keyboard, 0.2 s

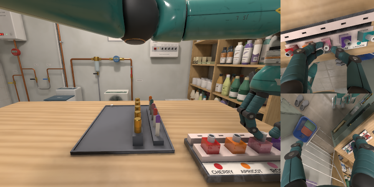R 347 -139 -130, 0 100 0, -70 0 71, 126, tips 0 -75 146, 12 74 147, -12 74 147. L 289 151 246, 0 100 0, 97 0 -24, 20, tips 0 19 146, 12 -18 147, -12 -18 147. Base. Head 45 14. Camera 238, 0 25 97, 100 0 0

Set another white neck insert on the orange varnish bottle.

L> a1 r11 w1
